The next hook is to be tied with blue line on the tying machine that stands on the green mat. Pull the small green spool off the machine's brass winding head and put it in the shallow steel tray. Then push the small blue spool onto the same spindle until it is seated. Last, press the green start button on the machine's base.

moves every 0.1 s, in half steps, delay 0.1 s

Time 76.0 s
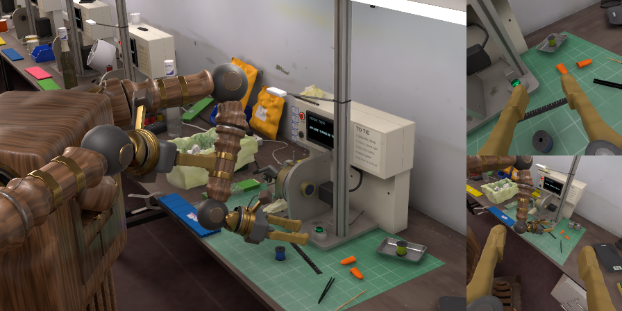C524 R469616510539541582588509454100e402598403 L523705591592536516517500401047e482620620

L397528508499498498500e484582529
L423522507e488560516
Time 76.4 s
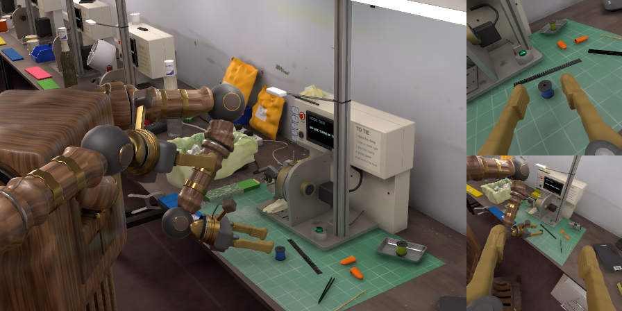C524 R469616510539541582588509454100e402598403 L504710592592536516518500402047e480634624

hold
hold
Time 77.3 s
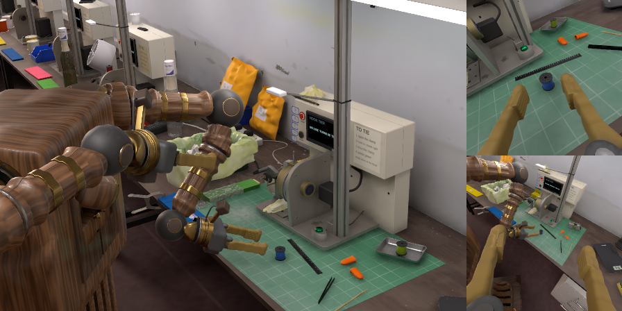C524 R469616510539541582588509454100e402597403 L502711593592536517518500402047e479636625

hold
L515510503
L532520505
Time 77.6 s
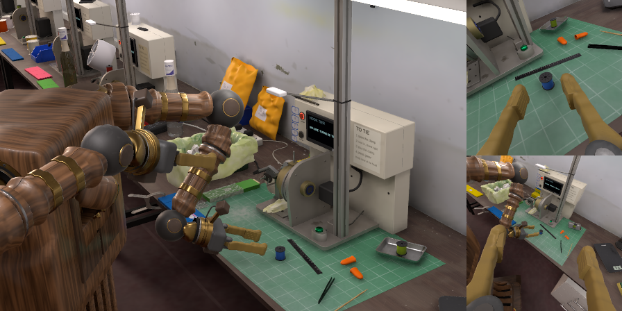C524 R469616510539541582588509454100e402597403 L501711593592536517518500402047e479636625

L548528507
L551526508500500500494
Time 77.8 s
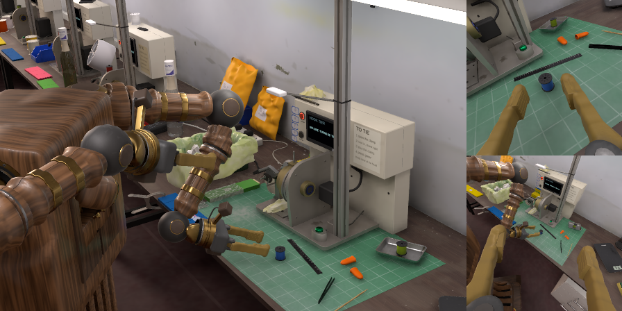C524 R469616510539541582588509454100e402597403 L504713593592535517518500402047e479636625

L546518508
L539512508
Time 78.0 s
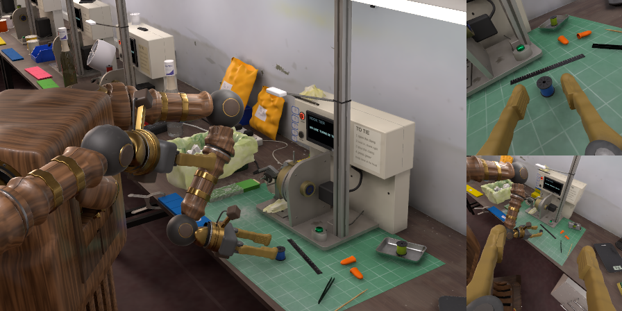C524 R469616510539541582588509454100e402597403 L509715594592535517518500402045e479636625

L524506505
L511502503
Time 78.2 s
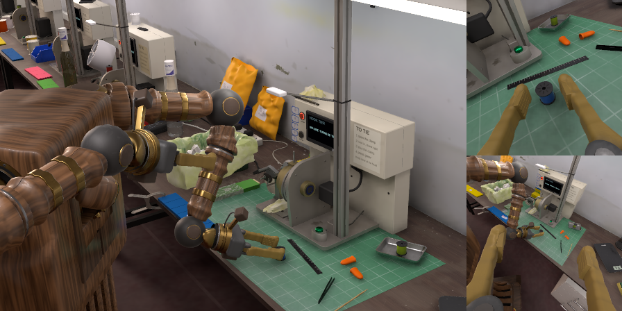C524 R469616510539541582588509454100e402597403 L513717594592535517518500402041e479636625

hold
L497498499500502500460
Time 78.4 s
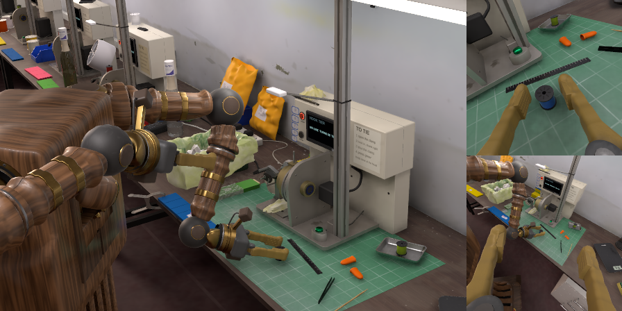C524 R469616510539541582588509454100e402597403 L514717595592535517518500402041e479636625

hold
hold
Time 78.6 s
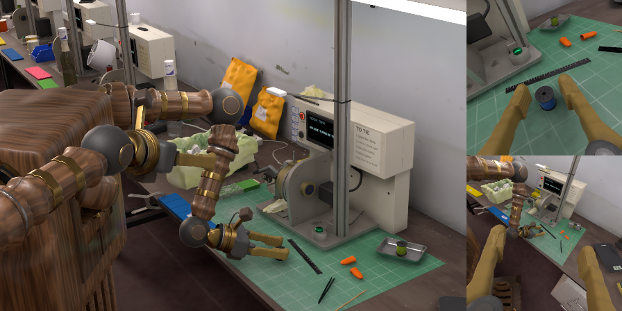C524 R469616510539541582588509454100e402597403 L514717595592536516518500402036e479635625

hold
hold
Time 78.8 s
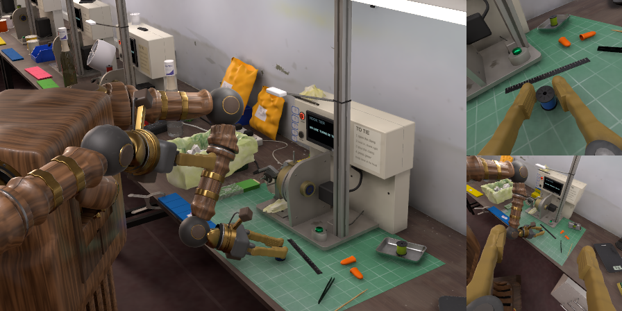C524 R469616510539541582588509454100e402597403 L514717594592536516517500401024e479635625

hold
L497478502500498500500
L496452505498494501500
